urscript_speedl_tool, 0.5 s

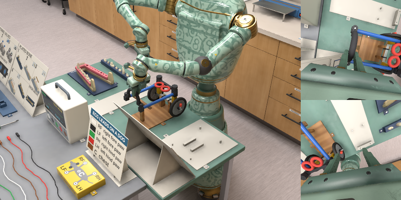R -64 984 1809, 0 100 0, -41 0 91, 70. L -92 986 1517, -19 94 27, 79 -1 61, 17. Base. Camera 1202, -1 56 83, 100 2 0

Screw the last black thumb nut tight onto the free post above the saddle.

speedl(in_tool([0.000, 0.000, 0.000, 0.00, 0.00, 0.00]), a=5) # right
rq_move(93) # right
speedl(in_tool([-0.004, -0.001, 0.008, 0.00, 0.00, 0.00]), a=5) # left
rq_move(190) # left
set_base([0.000, 0.000, 0.000])
